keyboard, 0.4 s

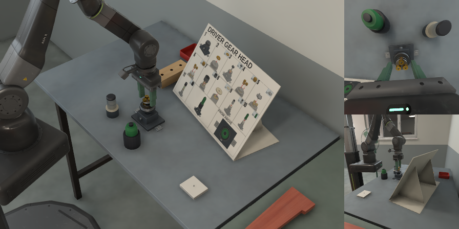R -87 1138 1339, 0 100 0, -64 0 77, 52. Base. Camera 2022, 0 67 74, 100 0 0

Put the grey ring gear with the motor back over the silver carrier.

> r2 w1
